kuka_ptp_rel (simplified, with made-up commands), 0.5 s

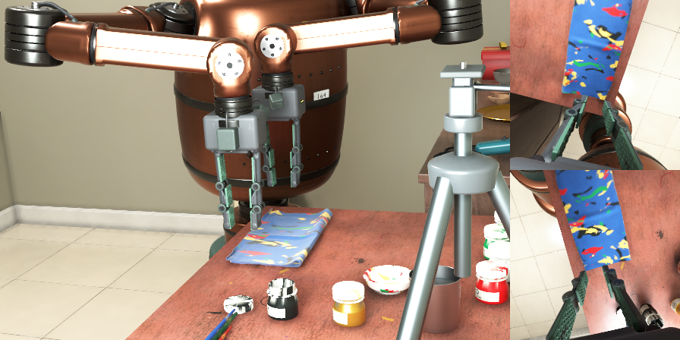R joints 77 79 -72 126 90 -80 -73, 531 -289 87, 0 0 -100, 68 74 0, 35. L joints 97 22 -78 129 86 -86 82, 342 -111 87, 0 0 -100, -70 -71 0, 37. Torso joints 291. Camera 1716 -796 511, -88 40 -26, 43 90 -7

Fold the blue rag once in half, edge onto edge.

R: PTP_REL {A1 4.67, A2 -5.07, A3 -0.67, A4 -6.37, A5 2.13, A6 -2.19, A7 -0.61}
R: GRIP(68.5)
L: PTP_REL {A1 0.30, A2 7.21, A3 2.07, A4 3.19, A5 2.88, A6 -0.31, A7 -3.76}
L: GRIP(68.9)
SET_torso({t1 -3.1})
